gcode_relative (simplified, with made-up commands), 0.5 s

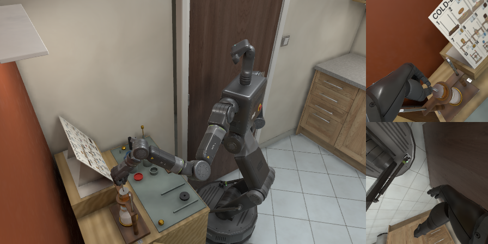R 91 -197 717, -81 -41 -42, 54 -26 -80, 96, tips 15 -12 123, 21 106 124, 4 106 125, -13 107 122, -28 104 102. L 262 748 1083, 0 0 -100, -66 -75 0, 0, tips 15 -37 124, 16 -55 126, 7 -45 63, -10 -43 56, -22 -42 51. Base. Camera -422 1314 2055, 42 -68 -59, -85 -53 0

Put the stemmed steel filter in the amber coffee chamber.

T2 G91 G1 X-1.0 Y1.2 Z-16.7 A1.6 B-1.4 C0.0 S0.0
